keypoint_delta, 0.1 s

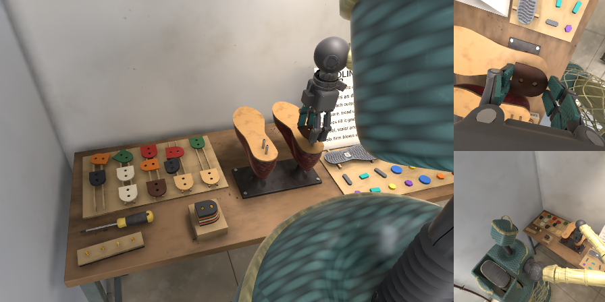R 268 594 757, -1 100 0, 25 0 -97, 65. Base. Camera 822, 2 67 74, 100 -3 0

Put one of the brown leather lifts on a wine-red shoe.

R508504501502501494500501505 B500500500
